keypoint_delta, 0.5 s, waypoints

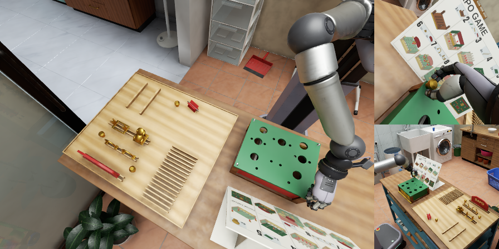R 376 632 87, 1 100 1, -33 1 -94, 28, tips 12 19 105, 20 60 105, 6 60 106, -8 34 53. Base. Camera 748, -2 88 48, 100 3 0

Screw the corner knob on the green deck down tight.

R500499500475500500526499496t500500500i500500500m500500500r500500502 B500500500
